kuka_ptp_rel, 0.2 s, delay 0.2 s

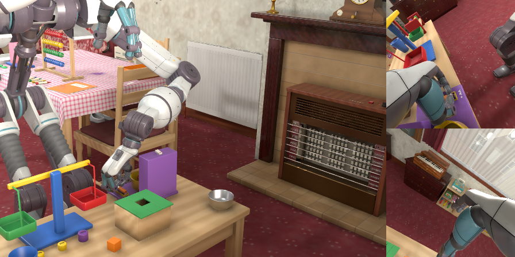R joints 119 44 -61 106 -116 97 -127, 773 -166 602, 0 0 -100, 100 0 0, 119, tips 21 -14 152, 30 130 154, 6 130 155. L joints 66 47 -74 118 58 -62 -22, 448 72 23, -6 20 -98, -4 98 21, 0, tips 24 -43 133, 27 -70 135, 9 -56 78. Torso joints 376. Camera 1652 -809 784, -65 68 -33, 71 70 3

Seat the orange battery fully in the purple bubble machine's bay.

L: PTP_REL {A1 -0.40, A2 0.15, A3 -0.25, A4 0.56, A5 -2.25, A6 0.53, A7 0.09}
L: GRIP(0.2)
